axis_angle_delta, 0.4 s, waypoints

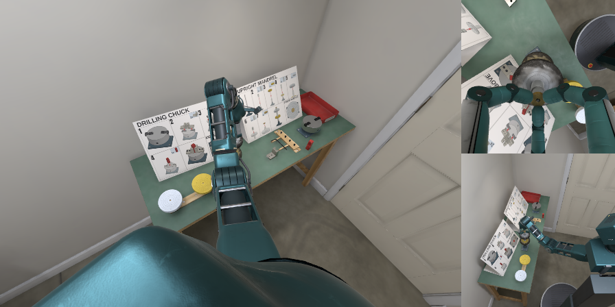R 455 438 266, 0 0 -100, -98 -21 1, 18, tips 0 -17 135, 14 8 136, -15 9 136. Base. Head 46 52. Camera 82 54 825, 42 44 -79, 72 -69 0

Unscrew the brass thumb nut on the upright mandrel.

position: -0.1 0.0 -0.1; rotation: 0.01 -0.02 1.00 14.7; gripper: 1.9; thumb: 0.0 -0.1 0.0; index: 0.1 0.1 0.0; middle: -0.1 0.1 0.0
